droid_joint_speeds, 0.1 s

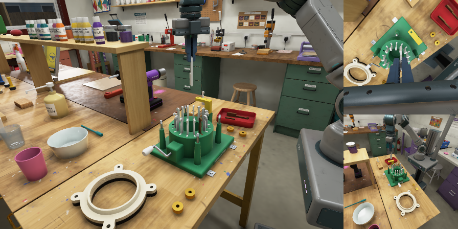R joints 52 45 91 86 -46 94 -93, 552 -8 1179, 0 -1 -100, -77 -63 0, 4. Torso joints 532. Camera 316 643 1312, 39 -80 -44, -91 -42 -4

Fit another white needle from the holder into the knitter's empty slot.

[-0.64, 0.30, 0.19, -0.43, -0.38, 0.41, -1.80, 1.00, 0.003]
